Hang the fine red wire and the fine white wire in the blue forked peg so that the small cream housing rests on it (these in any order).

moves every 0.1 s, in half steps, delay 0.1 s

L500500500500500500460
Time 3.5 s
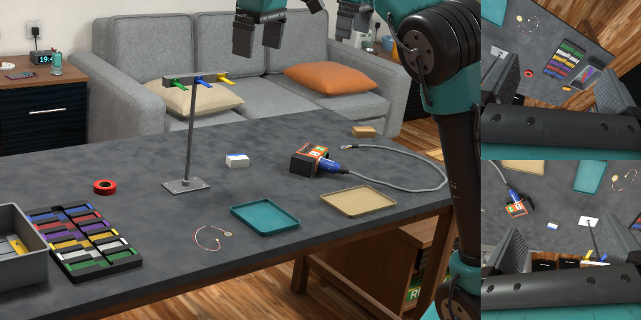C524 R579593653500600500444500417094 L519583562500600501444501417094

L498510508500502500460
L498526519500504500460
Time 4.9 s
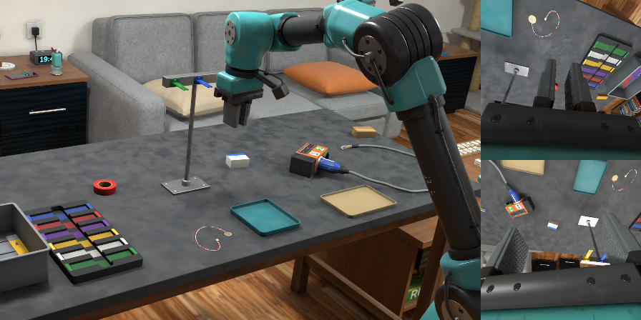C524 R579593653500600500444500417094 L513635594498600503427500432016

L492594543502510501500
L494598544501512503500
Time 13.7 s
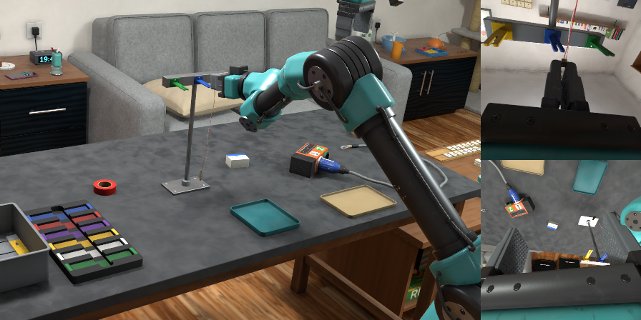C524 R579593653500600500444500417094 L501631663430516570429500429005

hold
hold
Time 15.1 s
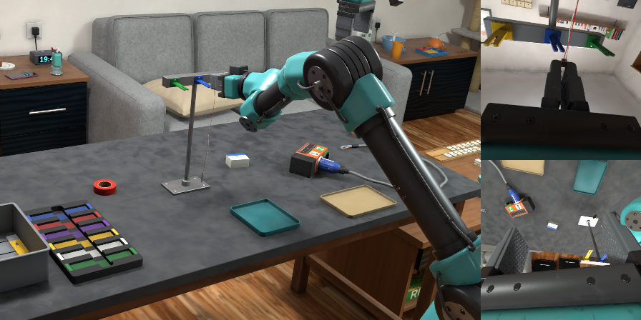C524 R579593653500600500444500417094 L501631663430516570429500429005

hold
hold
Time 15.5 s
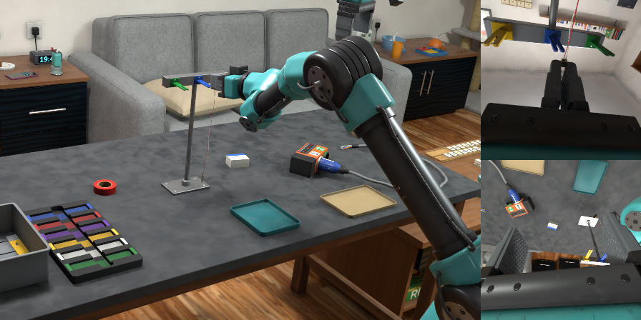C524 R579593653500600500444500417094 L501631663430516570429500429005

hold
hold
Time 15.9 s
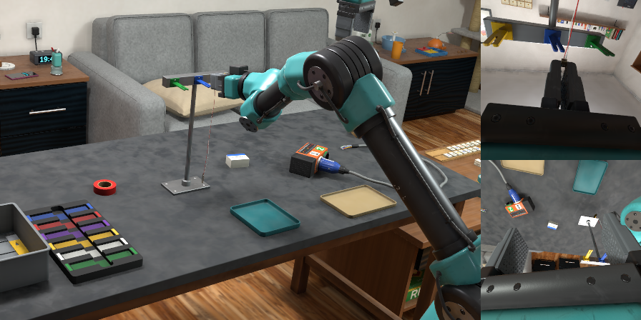C524 R579593653500600500444500417094 L501631663430516570429500429005

hold
hold
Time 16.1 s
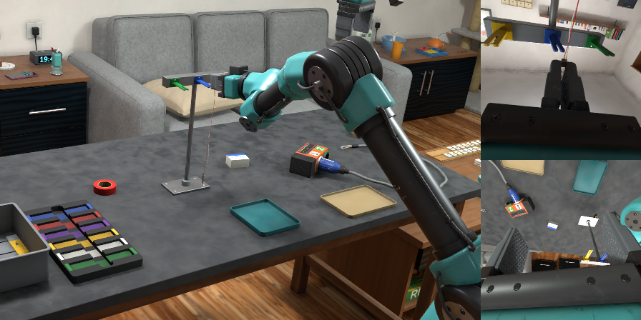C524 R579593653500600500444500417094 L501631663430516570429500429005

hold
L498498504
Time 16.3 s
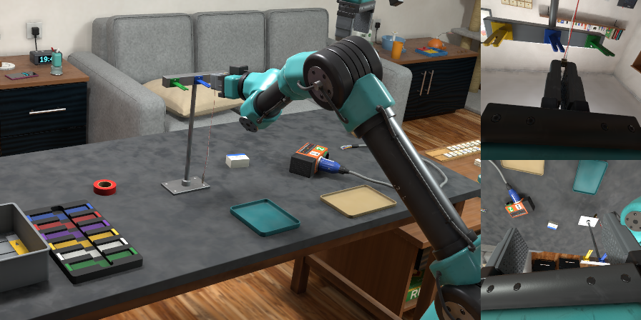C524 R579593653500600500444500417094 L501631663430516570429500429005

L496496509
L495498511
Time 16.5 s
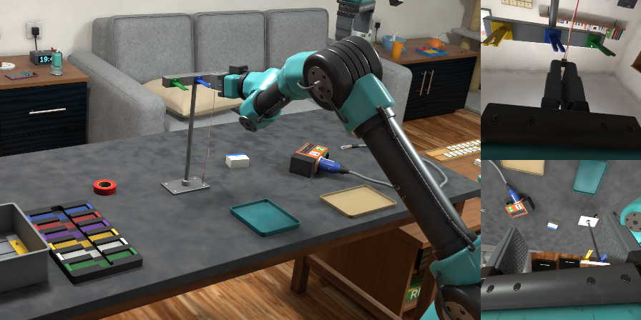C524 R579593653500600500444500417094 L501631664430516570429500429005

L493498510
L492498512
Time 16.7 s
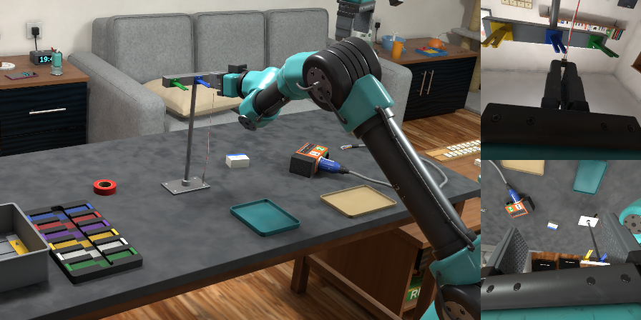C524 R579593653500600500444500417094 L500630665430516570429499429005

L491500514
L490500515
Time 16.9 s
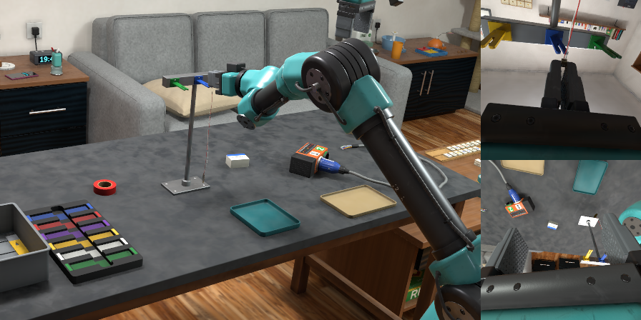C524 R579593653500600500444500417094 L499630666430516570429500429005

L490500515
L491500514
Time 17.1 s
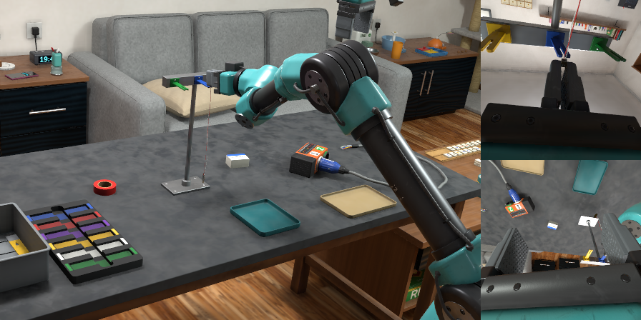C524 R579593653500600500444500417094 L498630668430516570429500429005

L489498513
L492500512
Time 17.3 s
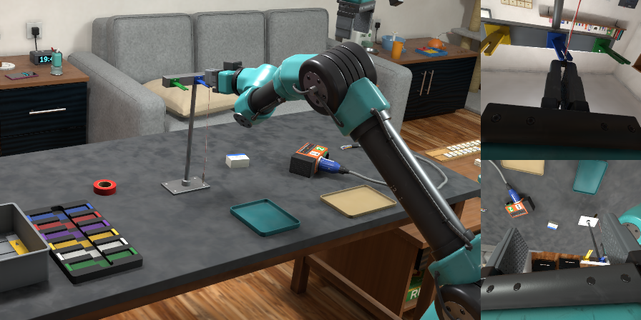C524 R579593653500600500444500417094 L497630669430516570429499429005

L494502508
L497502505
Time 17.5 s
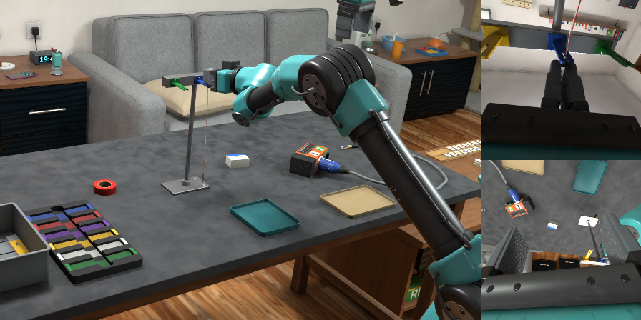C524 R579593653500600500444500417094 L496630670430516570429500429005

L499502502
L500502500
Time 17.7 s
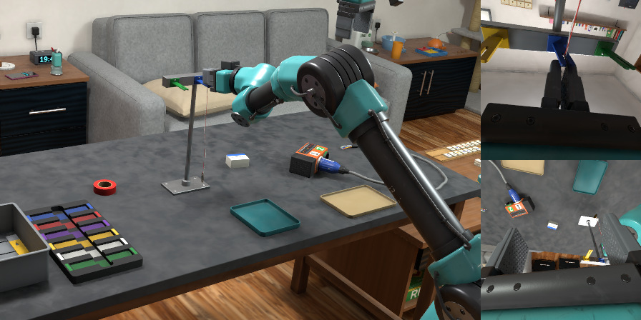C524 R579593653500600500444500417094 L496630671430516570429500429005

hold
hold
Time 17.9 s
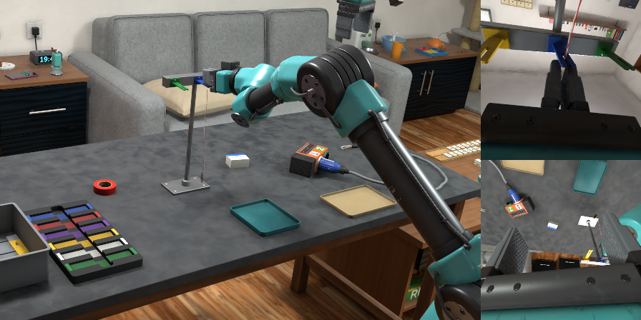C524 R579593653500600500444500417094 L496631671430516570429500429005

hold
hold
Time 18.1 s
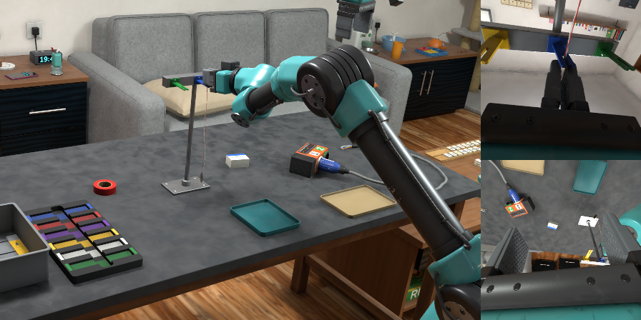C524 R579593653500600500444500417094 L496631671430516570429500429005

hold
hold
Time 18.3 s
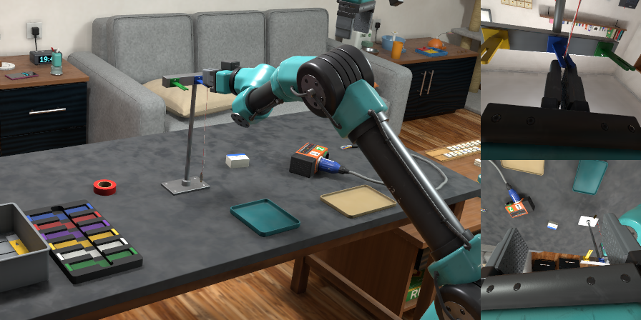C524 R579593653500600500444500417094 L496631671430516570429500429005

hold
hold
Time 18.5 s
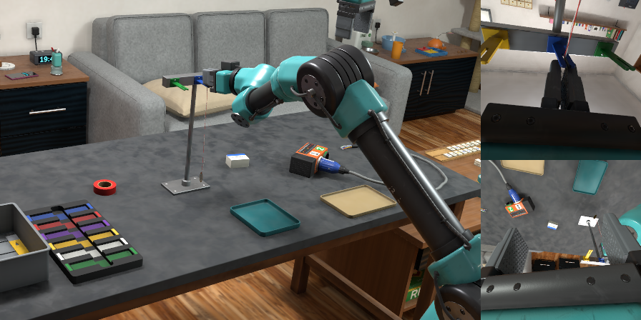C524 R579593653500600500444500417094 L496631671430516570429500429005

hold
hold
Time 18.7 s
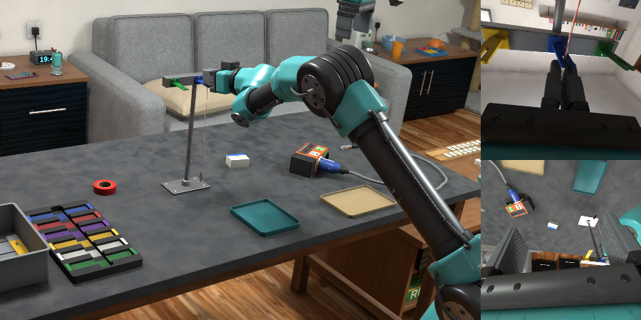C524 R579593653500600500444500417094 L496631671430516570429500429005

hold
L500500500500500500517
hold
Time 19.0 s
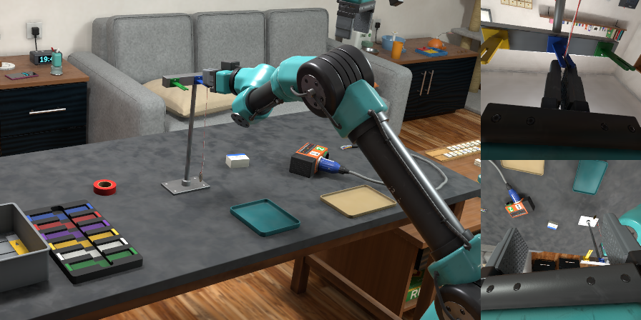C524 R579593653500600500444500417094 L496631671430516570429500429005

hold
hold
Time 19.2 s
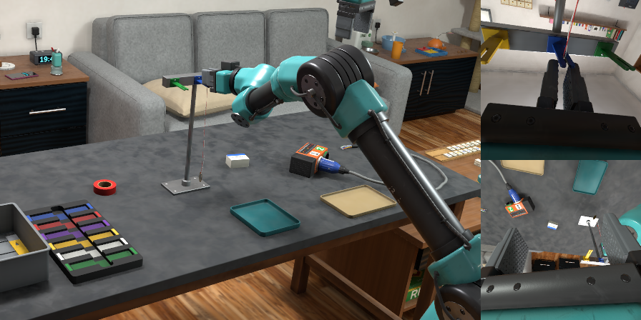C524 R579593653500600500444500417094 L496631671430516570429500429015

L500500500500500500514
L505496494
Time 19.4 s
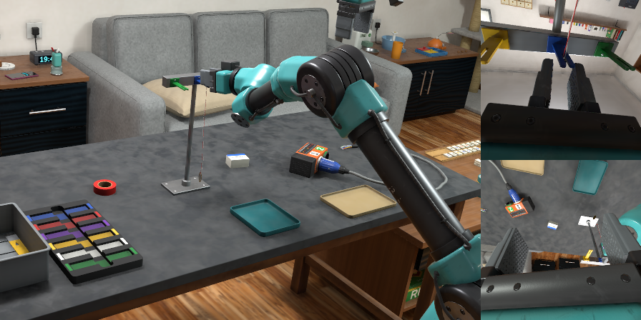C524 R579593653500600500444500417094 L496631671430516570429500429022

L510494485500500500515
L517490475
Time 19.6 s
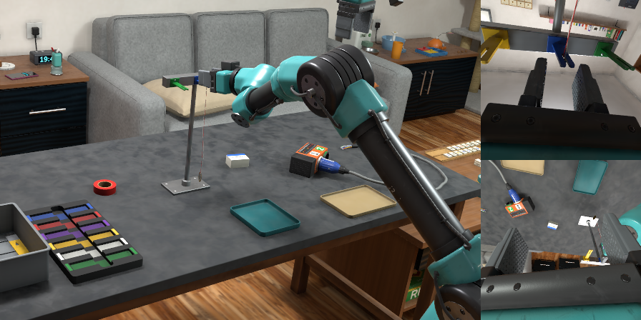C524 R579593653500600500444500417094 L496630670430516570429500429036

L523490467500500500511
L532484458
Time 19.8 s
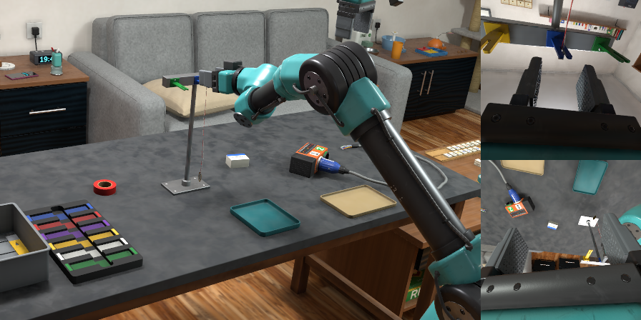C524 R579593653500600500444500417094 L498630668430516570429500429046

L535482450500500500512
L533484456
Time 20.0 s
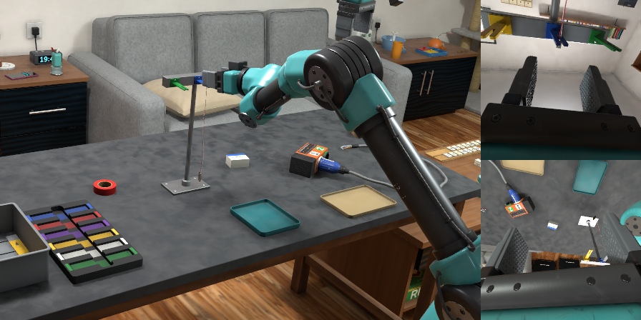C524 R579593653500600500444500417094 L501628663430516570429500429056

L525488463
L513494482
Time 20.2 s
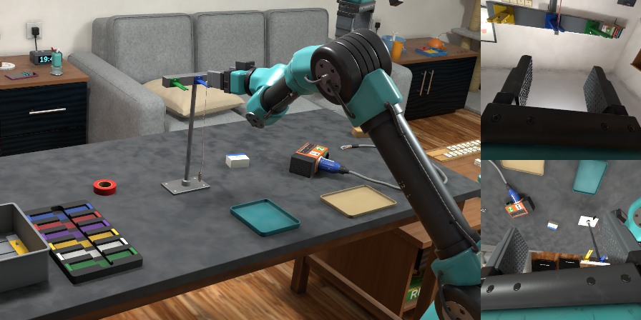C524 R579593653500600500444500417094 L505626658430516570429500429066

L504498493
hold
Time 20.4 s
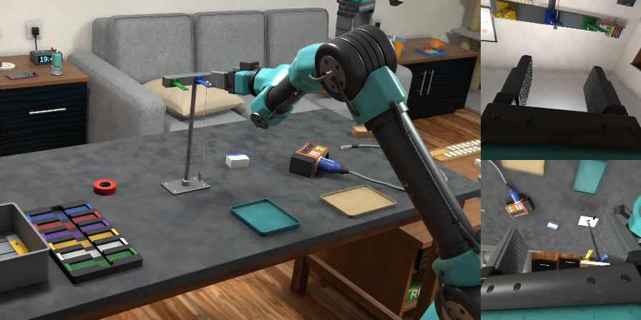C524 R579593653500600500444500417094 L507625655430516570429500429066

hold
L500500500
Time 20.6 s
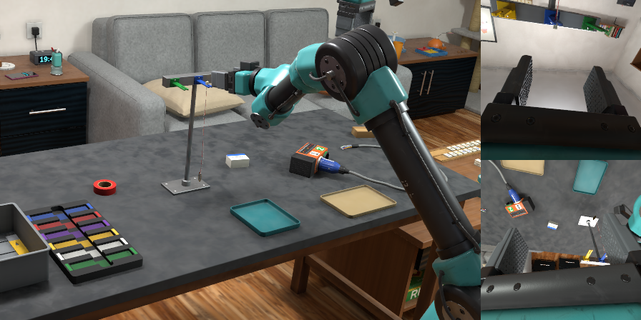C524 R579593653500600500444500417094 L507625655430516570429500429066

hold
hold
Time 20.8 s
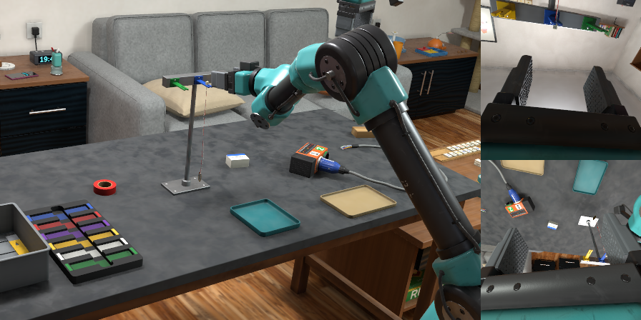C524 R579593653500600500444500417094 L507625655430516570429500429066

hold
hold
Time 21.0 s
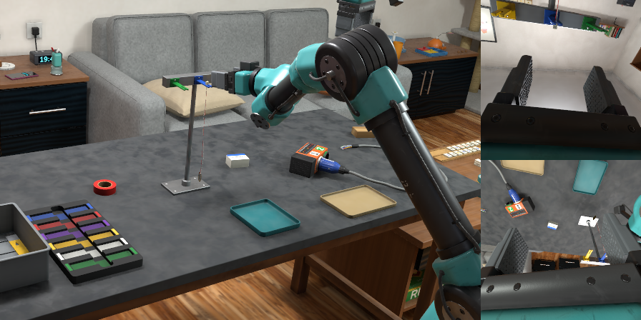C524 R579593653500600500444500417094 L507625655430516570429500429066

hold
hold
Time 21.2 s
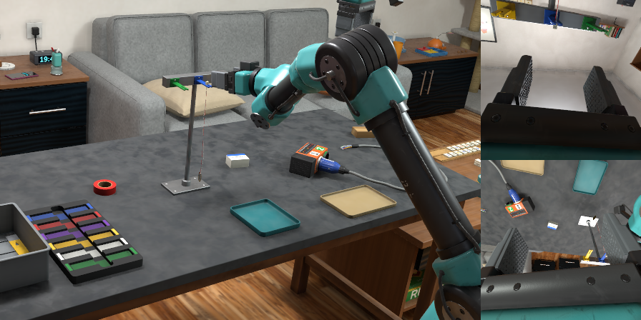C524 R579593653500600500444500417094 L507625655430516570429500429066

done
